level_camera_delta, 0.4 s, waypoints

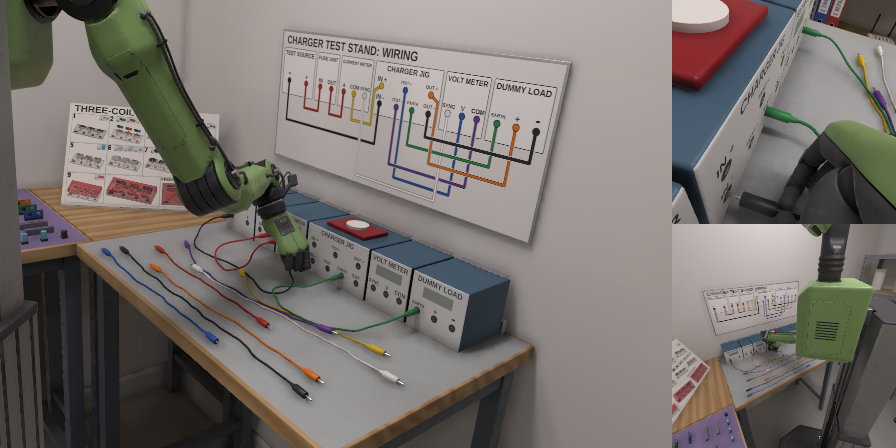R -35 514 1234, 11 93 34, 60 21 -77, 0, tips 17 37 106, 19 53 108, 7 44 65, -10 42 58. Base. Camera 536, 3 31 95, 99 -11 0

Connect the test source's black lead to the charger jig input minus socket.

R511499509498500501500t501505498i501496498m499500500r500500500 B500500500
